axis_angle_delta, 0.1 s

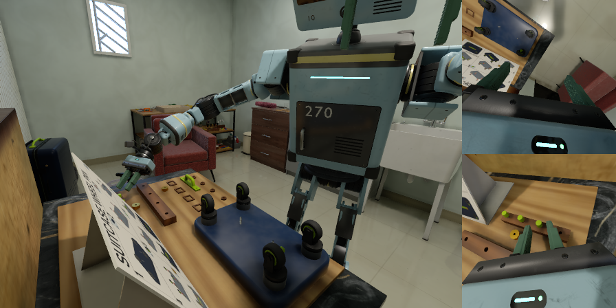R 553 -589 72, 80 18 -58, 22 -98 0, 30. L 485 117 513, 0 0 -100, 0 100 0, 110. Base. Camera 927 125 439, -79 -53 -31, -56 83 3

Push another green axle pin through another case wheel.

right position: 1.2 0.4 -0.8
left position: 0.0 0.0 0.0
base: 0.0 0.0 0.0
